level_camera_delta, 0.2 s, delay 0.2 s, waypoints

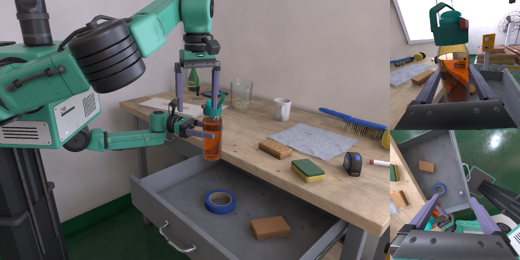R 4 223 694, -1 100 0, -95 -1 -30, 80. L 64 373 868, 88 0 -47, -47 0 -88, 65. Camera 648, 0 39 92, 100 1 0

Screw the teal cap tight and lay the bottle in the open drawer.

R519514505500454499500 L491521405500519500490
